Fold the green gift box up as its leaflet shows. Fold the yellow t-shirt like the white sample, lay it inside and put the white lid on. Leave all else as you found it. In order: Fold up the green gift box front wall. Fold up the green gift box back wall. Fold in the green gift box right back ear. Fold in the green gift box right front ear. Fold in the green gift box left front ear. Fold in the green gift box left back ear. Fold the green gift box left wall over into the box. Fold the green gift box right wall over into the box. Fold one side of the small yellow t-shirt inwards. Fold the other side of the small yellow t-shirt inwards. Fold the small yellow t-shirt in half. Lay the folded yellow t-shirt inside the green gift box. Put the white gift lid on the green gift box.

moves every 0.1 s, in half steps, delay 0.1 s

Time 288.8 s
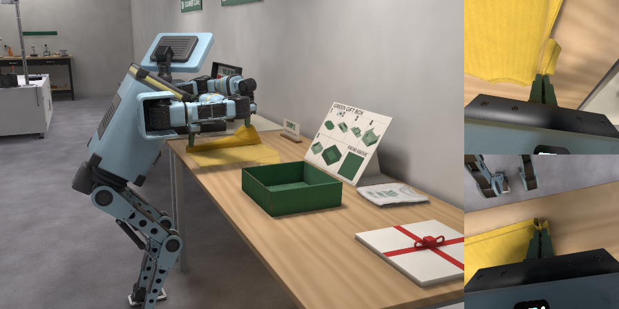C516 R446644789489598516464481591004e506584725 L517625816500599516463485592003e459577858

R501498491508502505500 L519500454508500499500
R504500488508500505500 L522508445510500498500e530494442
R504504488507500506500 L521520447508500499500e526498443
R503508490506500504500 L519528454506500500500
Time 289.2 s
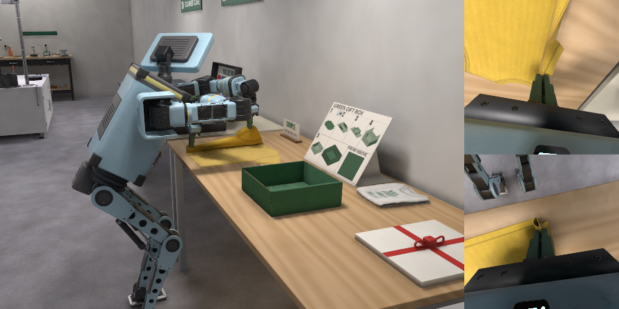C516 R447644787486597521465475590004e508586719 L521626807501598522463480591003e465577846

R504510492508500504500 L518534457506500500500
R504512492507500506500 L517538460508500497500
R504512492507500506500 L514542463508500497500
R504512492506500504500 L512548470506500500500
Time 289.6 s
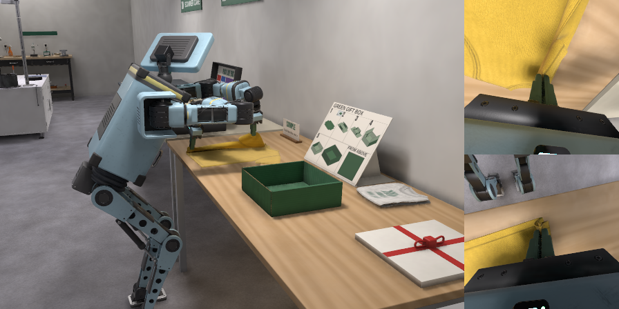C516 R447646785483595525466470589004e509589715 L524633798501597526463476590003e468580838

R502512495508500504500 L511550477506500500500
R501514497508500504500 L507548485506502500500
R501512497506500504500e501508485 L505544490506502500500
R500510500 L502536495
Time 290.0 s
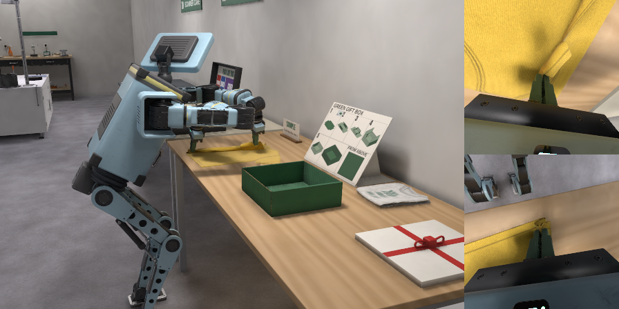C516 R448649784480593530467464587004e510593710 L526643793501595531463472589003e470585829

R500506500503500503500 L499524498504500499500
R500504500 L500512500
hold
hold
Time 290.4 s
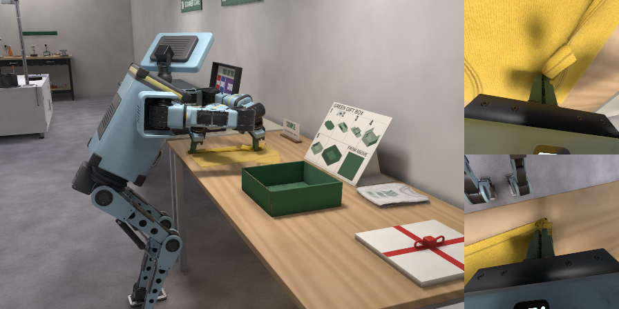C516 R448650784478592532467462586004e510594708 L527649792502594534463469588003e470589827

hold
hold
hold
R498502501
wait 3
R502500499490502489510 L501502497485498501510
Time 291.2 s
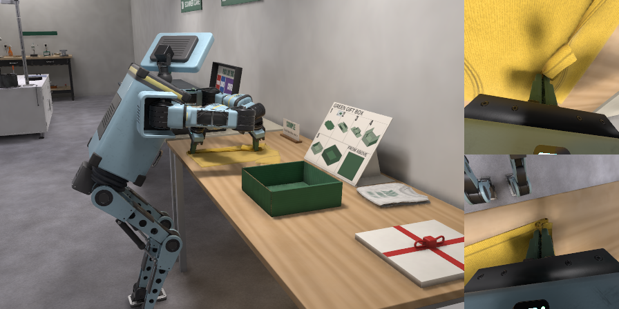C516 R448650784478592532467462587004e510594708 L527649792502594533463469588003e470588827

R502500495478502480511 L502502495473498502512e495502532
R500500496472500481500 L502500495472500500500
R504500492471498485505 L503498490475500495505
R505500485471498490500 L505500483476500494500
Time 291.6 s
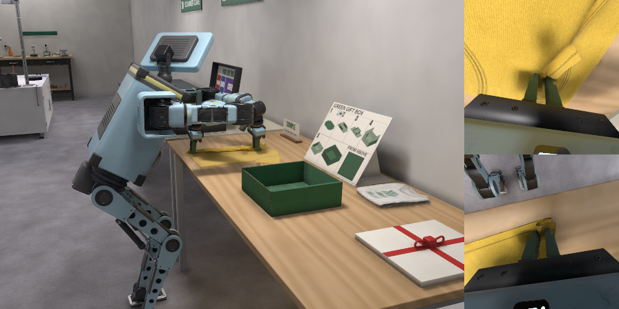C516 R448650783488597519465478591015e508588718 L527649791501598519463483591015e469589832

R506500483476500492500 L507502485480502492500
R505498490485500495500 L505502490488502496500
hold
R500500500
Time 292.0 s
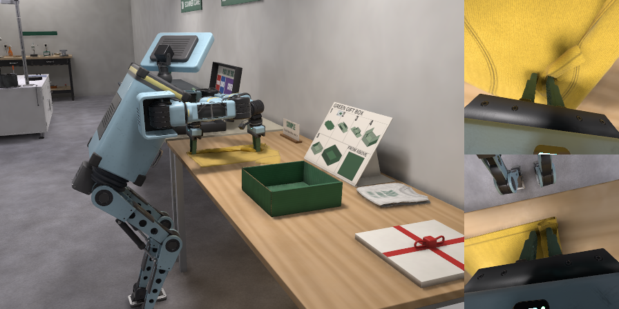C516 R450650780494600502463496593020e506584725 L528649789505600505463497593020e468591837

L500500500
hold
hold
R505500490490500497504 L505500490492500496504
R509500478483500495500 L509500478487500494500
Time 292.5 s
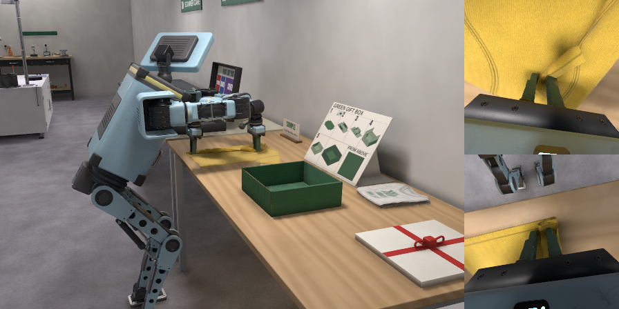C516 R450650780495600501463497593020e506584725 L528649788505600504463498593020e468592838

R510500475488500496500 L510502475490500497500
R510502475 L510502475
R511502472 L511500472
R511500472 L511500472
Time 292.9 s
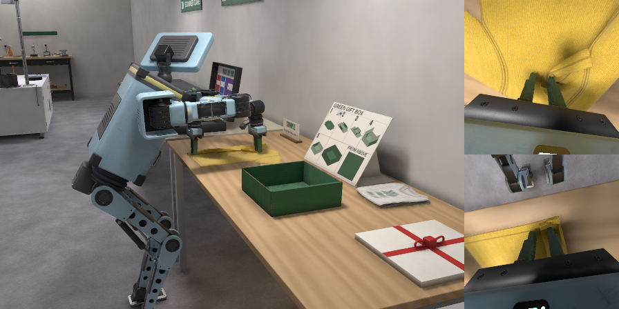C516 R451650775497600493463505593024e506583724 L530649783507600498463505593024e468593835

R512500474 L512500474
R510500475e509490473 L511498477
R506500483 L507498485
L502500495499500498500
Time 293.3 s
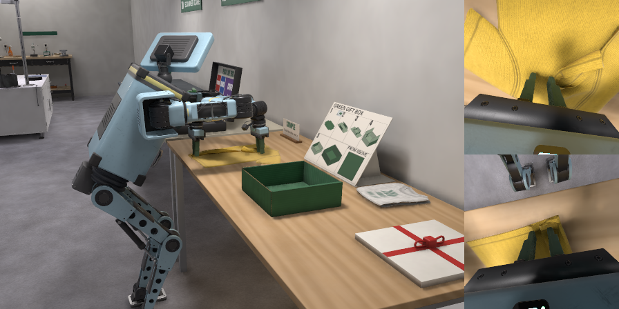C516 R454650769497600494463505593024e508582717 L533649777507600498463504593024e470593828

L500500500
hold
hold
hold
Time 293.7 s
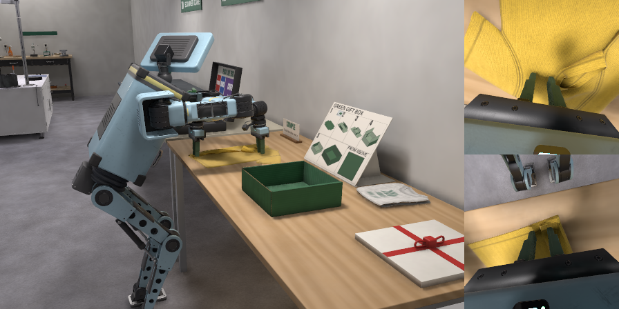C516 R454650769497600493463505593024e508582717 L533649777508600498463505593024e470593828

hold
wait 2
R500502504
R497502510
R493502515
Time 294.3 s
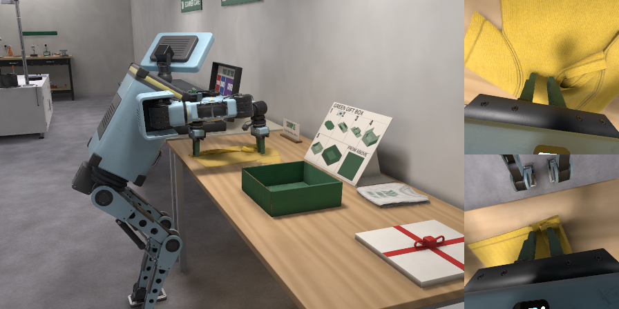C516 R454650769497600493463505593024e508582718 L533649777508600498463505593024e470593828

R491500521
R488500526
R486500526
R486500526
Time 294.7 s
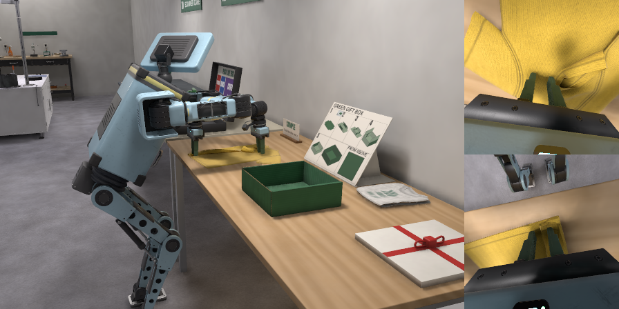C516 R451650775497600493463505593024e506583724 L533649777508600498463505593024e470593828

R488500526
R489502523
R492502518
R494500513
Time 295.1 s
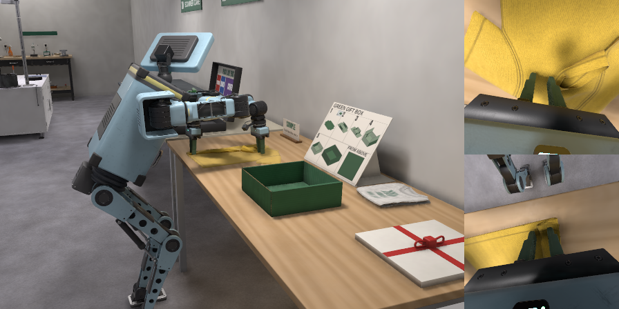C516 R449650780497600493463505593024e504583729 L533649777508600498463505593024e470593828

R495500508
hold
hold
hold
R500494500 L500488500
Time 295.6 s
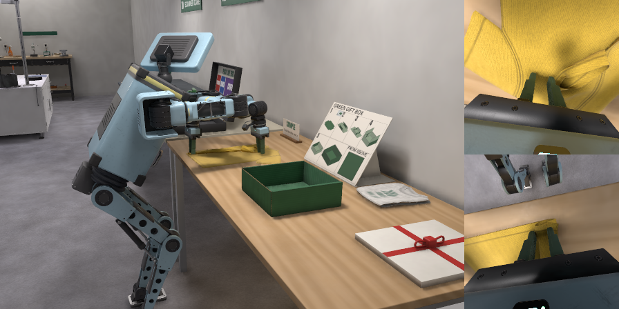C516 R448650781497600493463505593024e503583730 L533649777508600498463505593024e470593828

R500490500 L500474500
R502486499 L499464503e501474504
R501482497500500500486 L496462506500500500486
R502484499 L492468512501508502500
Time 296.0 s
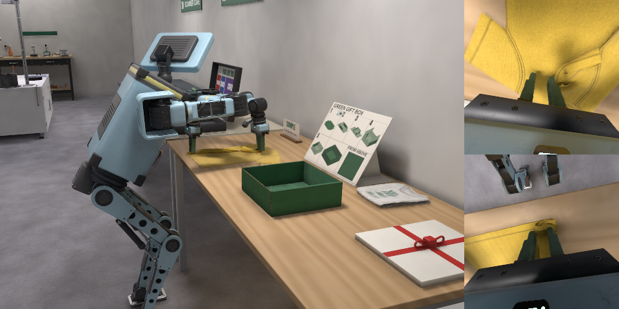C516 R449648781497600493463505593024e504582730 L533644777508600498463505593024e470590829

R505486502 L485482518501516504500
R508488505502500499500 L483492523501520504500
R510492509 L480496527501522502500
R513496512502500499500 L479498529501522502500
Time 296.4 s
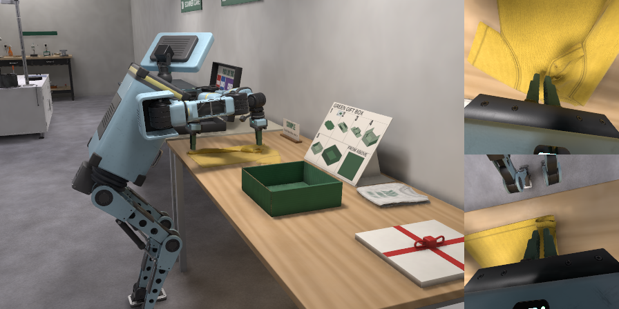C516 R450645781497600494463504593009e504580729 L530639781506600498473504596010e469587833

R514500514504500499500 L479500529503520503500
R516500513 L480500527503520503500
R515500512502500499500 L480500527501522504500
R516500513503498497500 L479500529501522504500
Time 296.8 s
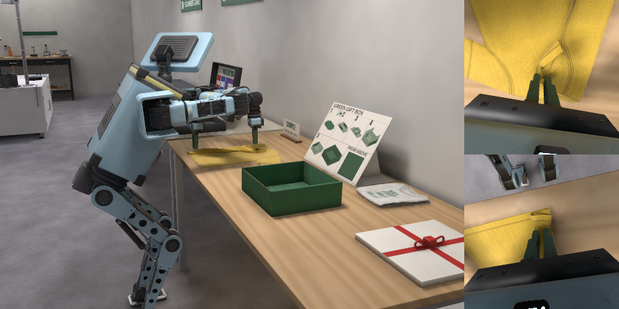C516 R453645784498600496463503593009e504580729 L525639787505600499488502599010e467587841

R514500514 L479500529501520504500
R514498514504500499500 L478498527501520504500e488492530
R516498513e502494495 L480500527501520504500
R516500513502500499500 L482498526503520503500
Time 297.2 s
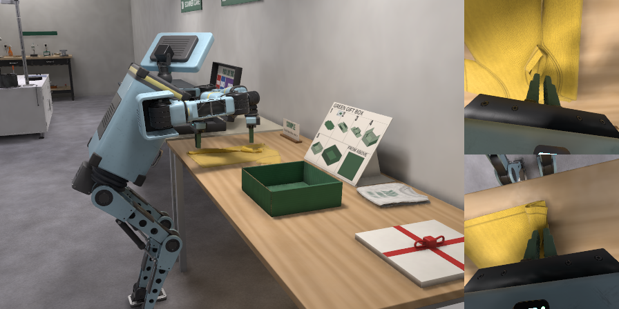C516 R456645787499600498463501593009e504580728 L521639793502600499505501600010e464587848

R513500512502500499500 L483500523501518504500
R507500508502500499500 L485500518501512502500
R507500506 L492500512500508500500
R503500503502500499500 L496498506
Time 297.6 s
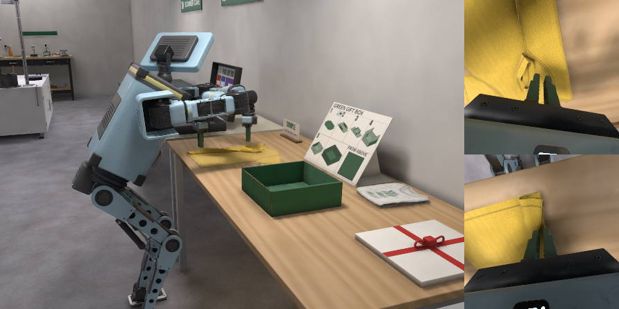C516 R459644790500600500463500593009e504580728 L517639799500600500518500598010e462586853

L499500503501502502500
hold
L499500498500500500500
L500500500
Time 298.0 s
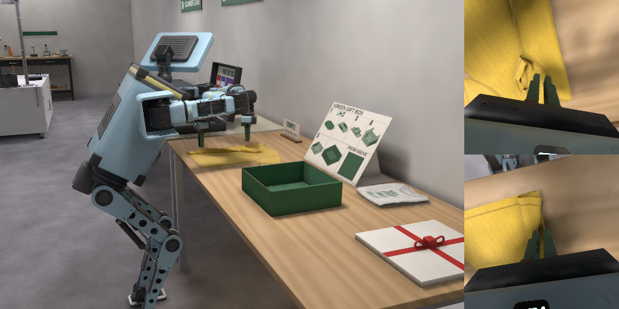C516 R459645790500600500463500593009e504580728 L517639799500600500520500598010e462586853

L501500502500500500512
R504502499497500499500 L501504502496500501500
R506504498495500498500 L501508502492500501500
R508506499495500498500 L500510506490500502500
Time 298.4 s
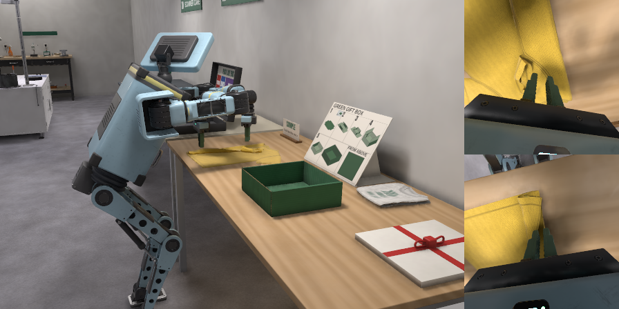C516 R460645790500600500463501593009e504580728 L517639799499600499520501598022e461587854

R508506499495500498500 L501512508488500502500
R510506498493500498500 L501514508486498503500
R510508498492500496500 L501516508485500501500
R509510497492500496500 L500516506485500501500
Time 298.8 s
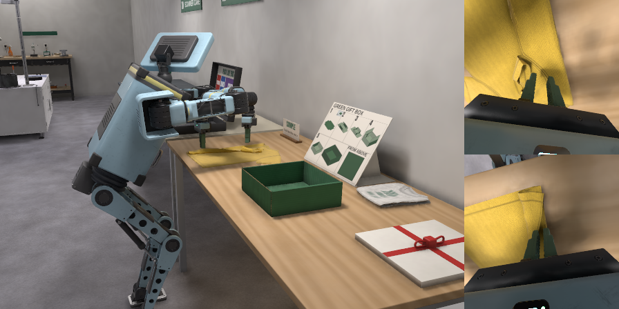C516 R461646789502600495463505593009e504580730 L517642801498599490519510598022e460590857

R508512497495500498500 L500518504488500502500
R504514499 L501520504
R503514501 L501524502498500501500
R501512502 L500522500
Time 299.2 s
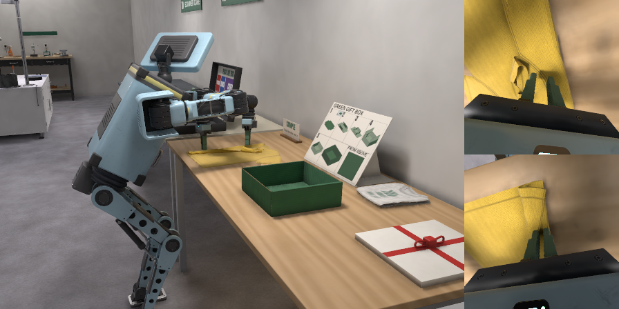C516 R463649789504600491463510592009e503581731 L517646802497598482519518596022e458594859

R500508500 L500516500
hold
R500502500 L500502500
hold
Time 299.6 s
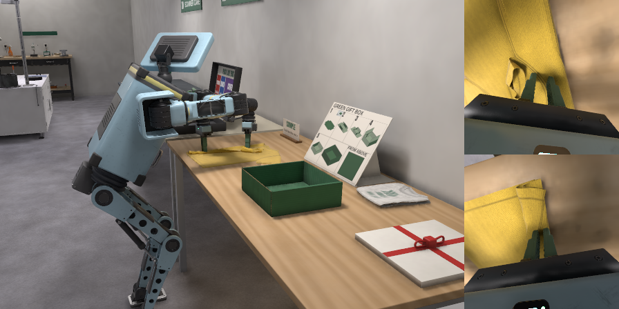C516 R463650789504600491463510592009e503582731 L517649802497598482519519596022e457596859

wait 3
R500502500 L500502500
hold
R500502500 L500504500
R500502500 L500504500
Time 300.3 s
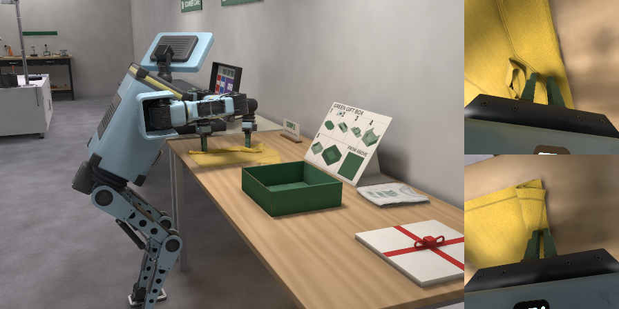C516 R463651789504600491463510592009e503582731 L517649802497598482519518596022e457596859

R500504500 L500504500
hold
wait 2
L499502498
R501502497 L499502496502500499500
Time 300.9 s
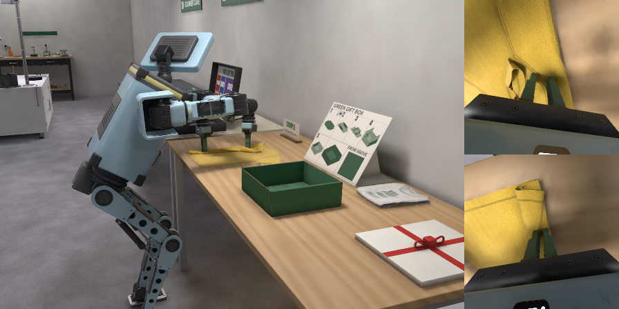C516 R463651789504600491463510592009e503582731 L517650802497598482519518596022e457597859

R502502493505500502508 L497502492506500500509
R504502492 L498502490508500499500
R503502490505500502508 L498502488508500497516
R504502492 L498502490506500498500
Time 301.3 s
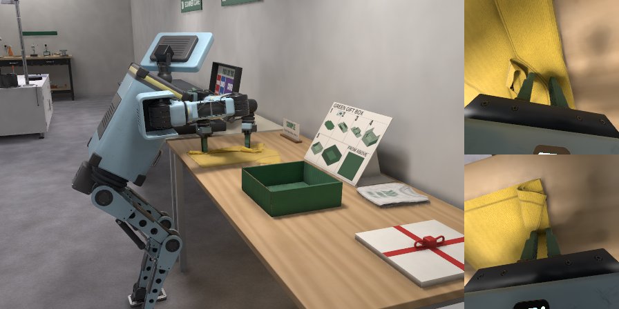C516 R464651788503600494463507593024e505583728 L517650800498599487519514597037e459596857

R504502492503500501507 L499502492504500500509
R504502492 L498502490504500500500
R504504492503500501508 L498502490504500499509
R504502492 L498502490504500499500
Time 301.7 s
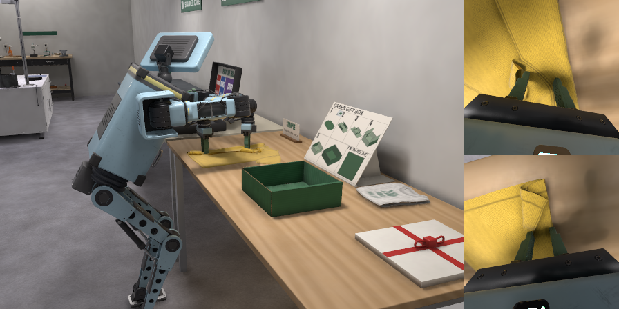C516 R464651786502600496463505593032e505583726 L516650799498599490519510598048e460595856

R503502490500500500508 L499502492502500499509
R505502490500500500500 L498502490502500499500
R505502492501500502507 L498502490502500499509
R504502492 L498502490
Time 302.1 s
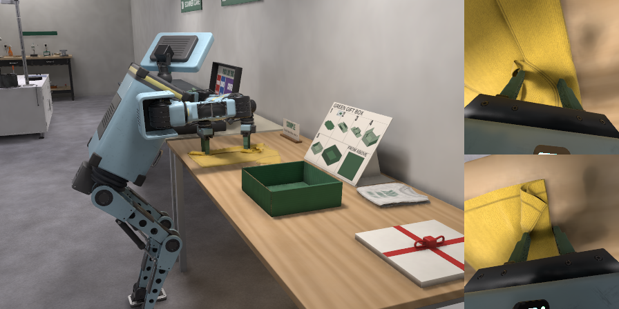C516 R465652784501600497463503593053e507583723 L516650796499600493519507598072e461595854

R504502492500500500508 L499502492500500500508
R504502492502500499500 L498502490
R504502492502500499507 L498502490502500499509
R504502492 L498502490
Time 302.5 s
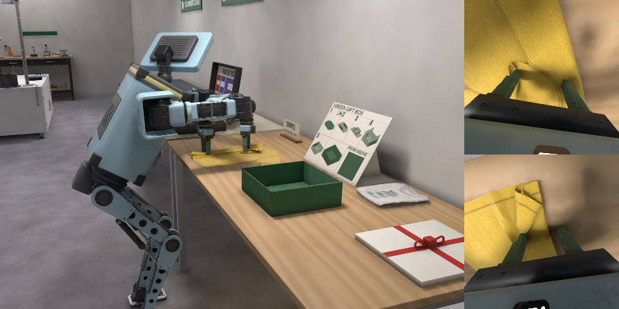C516 R466652783501600498463503593062e507583721 L515650794499600493519507598083e461595853

R503502490501500502508 L499502492500500500509
R503502490 L498502490
R504502492500502500507 L500502489501500502509
R502502495 L499502492
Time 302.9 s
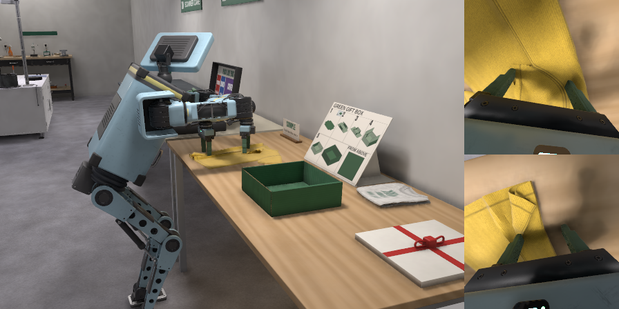C516 R466652781501600498463502593076e508583719 L515650792500600495519505598101e462595851

L501502497500500500500
hold
hold
R500496500 L500484500
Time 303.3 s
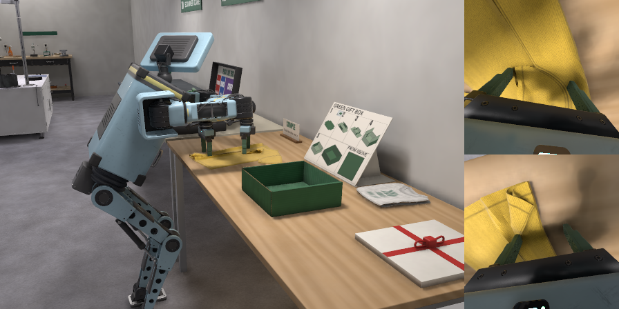C516 R466652780501600498463503593083e508583718 L515650791499600496519505598109e463595850

R500490500 L500468500498502501490
R500484500 L493462498496506501490
R500478500501500502460 L482468496495512504460
R497478499501500502460 L472480493494520507460
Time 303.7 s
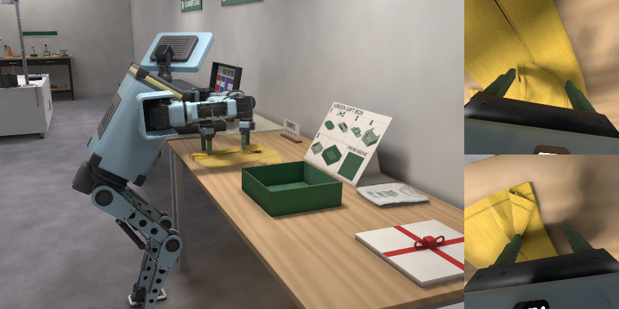C516 R466649780501600498463502593084e508582718 L514644791498600494522506597099e462592851

R492484496500500500460 L467492491492526507460
R487490494500500500460 L464498490490526508460
R483492494500500500460 L464498490491526510460
R480496492500500500472 L464498490491526510460
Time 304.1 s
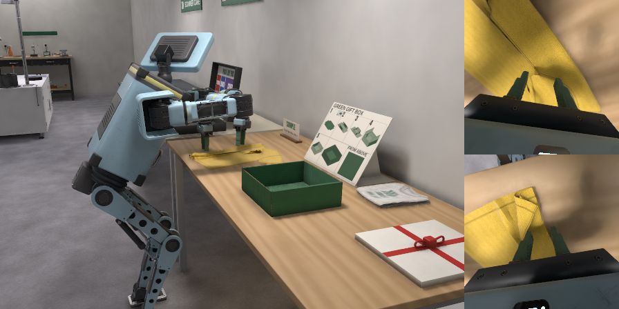C516 R464646779500600498463502593029e508580718 L506642789491599489539514591045e461593854

R478498491 L462500490491526510470
R478500491503500501500 L463500492490526508500
R478500491 L463498492490526508500e493504511
R477500489 L462498490491526510500
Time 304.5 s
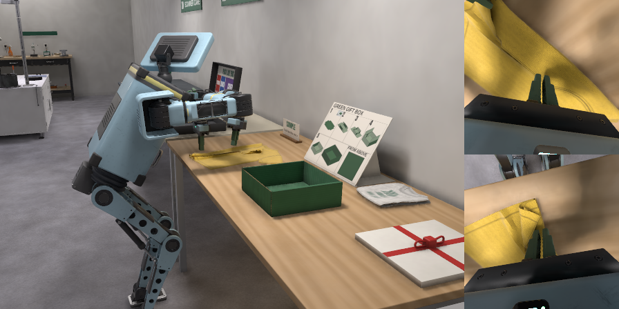C516 R460645777500600499463501593006e508580719 L498642787482597484556523580005e460595855

R477498489 L462498490491526510500
R478498491 L463498492491526510500
R478500491 L463498492490526508500
R478500491 L465496492490526508500
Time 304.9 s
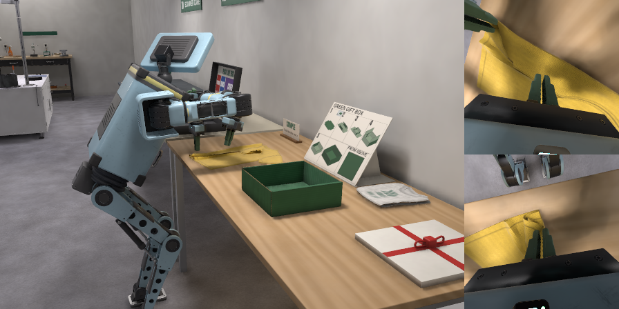C516 R454645775500600500463500593006e507580720 L490641786472594482568533565005e459597856

R478500491501500502500 L463498492491526510500
R479502491e496496508 L463498492491526510500
R482506492 L463498492492526507500
R487510494 L464500494492526507500
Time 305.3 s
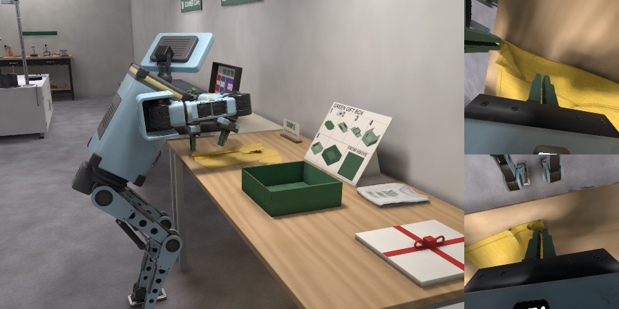C516 R450645773500600500463500593006e507580722 L482640784462591483578541548005e458600857

R492516496 L466504494491526510500
R497520499 L469520492494516507500e497512499
R500520500 L476534492499506503500
R500514500 L483534495500502500500
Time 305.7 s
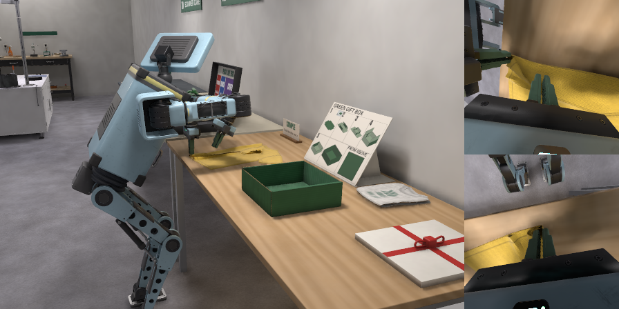C516 R448649773499600500463500593006e506583723 L474644782455588485582547533005e458603856

R498510501 L490528495
R500506500 L495516498
hold
hold
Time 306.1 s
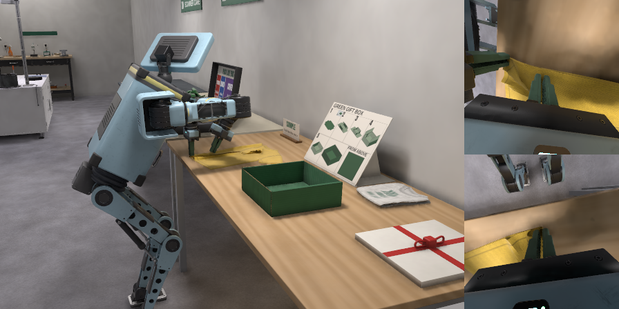C516 R448651773499600500463500593006e506583723 L473648782456588484582547533005e457606856

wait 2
R500502500 L500502500
hold
L498502501
R500502500 L498502501
L497504499
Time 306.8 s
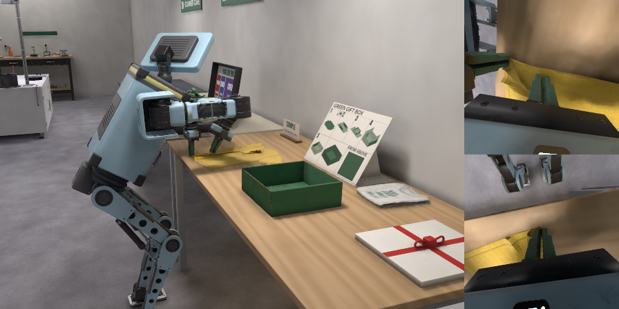C516 R448651773499600500463500593006e506584723 L472649782456588484582547533005e457606856

R499502503 L498504501
R498502505 L497502503
R493502511502500499497 L496502508
R492502518 L494502513
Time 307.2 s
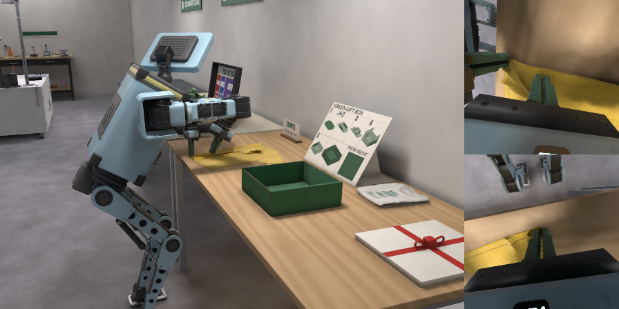C516 R448651774499600500463500593007e506584724 L472649782456588484582547533005e457606857

R491502522 L492500518
R490502525500500500508 L491502521
R489502528 L491502521
R489502528 L492500520
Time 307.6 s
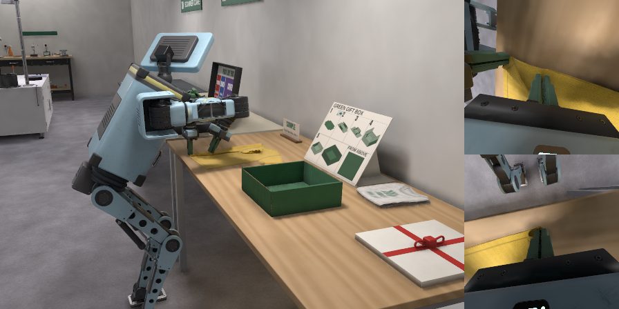C516 R446651779500600500463500593006e504584730 L470649787456588484582547533005e454607861

R489502523 L492502520
R491502521 L494502517
R494502517 L494502513
R494502513 L495502510
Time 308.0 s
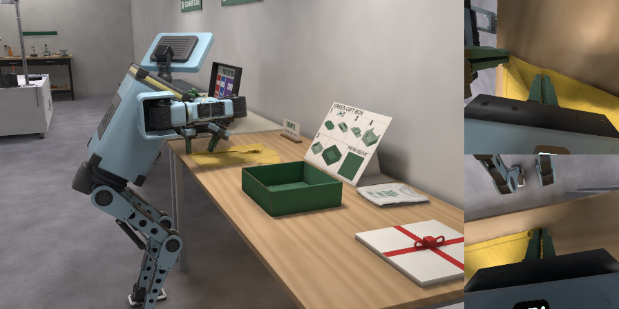C516 R444651783500600500463500593006e502585733 L469649790456588484582547533005e452607863

R496502508
L499502503
hold
hold
R498502507
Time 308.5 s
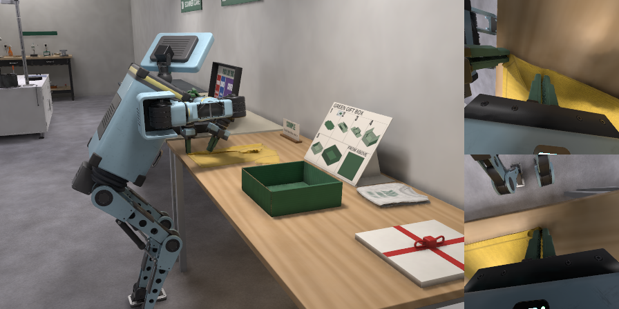C516 R443651785500600500463500593006e501585735 L468649791456588484582547533005e451607865

R497500514
R494498519
R494496524498498501500
R498496524
